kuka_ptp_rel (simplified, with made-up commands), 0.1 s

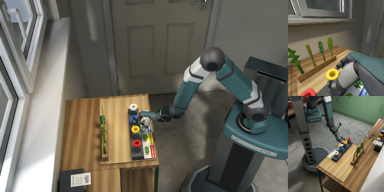R joints 70 37 130 -43 61, 282 -496 111, 67 -29 -69, -41 -91 -2, 22, tips 15 21 124, 15 70 125, 7 45 63. Torso joints 710. Base. Camera 1089 18 1358, -60 -35 -72, -50 87 0

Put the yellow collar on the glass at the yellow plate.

PTP_REL {A1 -0.09, A2 0.60, A3 -0.07, A4 -0.53, A5 0.05}
GRIP(6.5)
